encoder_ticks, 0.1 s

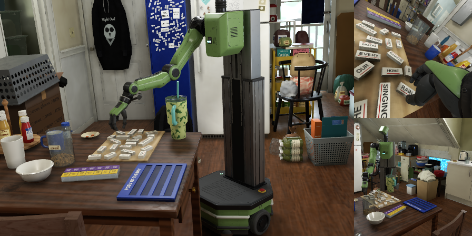R joints 40 0 47 -50 -3, 697 -151 50, 0 -2 -100, 100 4 0, 33, tips 15 23 125, 23 71 125, 6 71 125, -10 40 66. Torso joints 737. Base. Camera 1621 1609 653, -57 -77 -28, -79 61 -7
2506,2043,2580,1476,2018,33,15,23,125,23,71,125,6,71,125,-10,40,66,737,0,0,2048

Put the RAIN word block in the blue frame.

2517,2041,2526,1524,2016,33,15,23,125,23,71,125,6,71,126,-10,40,65,737,0,0,2048
